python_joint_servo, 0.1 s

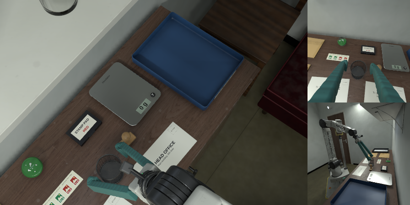R joints -44 -4 120 1 32 -2, 561 491 124, 38 39 -84, 71 -70 0, 106. Torso joints 119. Camera 307 395 1220, 38 -5 -93, -13 -99 1
arm.servo_j([-0.768, -0.071, 2.091, 0.025, 0.550, -0.038])
arm.gripper.move(0.106)
torso.move(0.119)

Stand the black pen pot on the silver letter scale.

arm.servo_j([-0.767, -0.055, 2.119, 0.027, 0.505, -0.040])
arm.gripper.move(0.074)
